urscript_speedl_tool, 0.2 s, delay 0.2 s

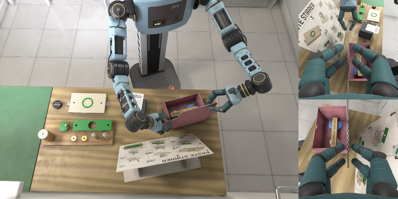R 88 958 267, 64 74 18, 27 0 -96, 13, tips 19 -14 131, 19 14 131, -19 15 131, -19 -15 131. L 288 853 324, -79 57 -22, -27 0 96, 18, tips 19 17 131, 19 -17 131, -19 -17 131, -19 17 131. Base. Camera 1136, 0 93 38, 100 0 0

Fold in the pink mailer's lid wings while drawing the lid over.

speedl(in_tool([0.000, 0.000, 0.000, 0.00, 0.00, 0.00]), a=5) # right
rq_move(254) # right
set_thumb([0.000, 0.016, 0.000]) # right
set_index([0.000, -0.015, 0.000]) # right
set_middle([0.000, -0.020, 0.000]) # right
set_ring([0.000, 0.015, 0.000]) # right
speedl(in_tool([0.002, -0.001, 0.001, 0.00, 0.00, 0.00]), a=5) # left
rq_move(245) # left
set_thumb([0.000, -0.013, 0.000]) # left
set_index([0.000, 0.006, 0.000]) # left
set_middle([0.000, 0.011, 0.000]) # left
set_ring([0.000, -0.011, 0.000]) # left
set_base([0.000, 0.000, 0.00])
